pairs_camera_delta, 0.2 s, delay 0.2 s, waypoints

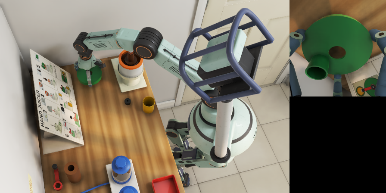R -290 -121 1829, -3 51 86, -78 52 -33, 121, tips 0 -69 147, 59 34 147, -59 34 147. Base. Camera 1570, 4 -51 -86

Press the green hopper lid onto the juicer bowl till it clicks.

position x=+23 y=-45 z=-77 rotation rx=-1.2 ry=+17.0 rz=+29.3 grip=-15 thumb thumb_x=+0 thumb_y=+29 thumb_z=+1 index index_x=-37 index_y=-22 index_z=-2 middle middle_x=+36 middle_y=-20 middle_z=-2 | base forward=-1 left=+0 turn_left=+0.0
